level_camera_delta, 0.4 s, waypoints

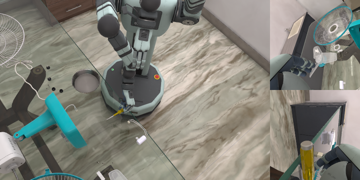R 55 1121 536, -49 77 -41, 63 -2 -78, 9, tips 12 23 105, 13 53 106, 5 37 63, -9 34 56. L 83 710 568, 0 100 0, 13 0 99, 81, tips 13 10 103, 18 -89 104, 3 -89 105, -11 -90 102. Camera 1133, 9 86 51, 99 -11 0

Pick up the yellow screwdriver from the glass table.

R500500500500500500491t502517494i503485494m500500495r500500497 L500500500
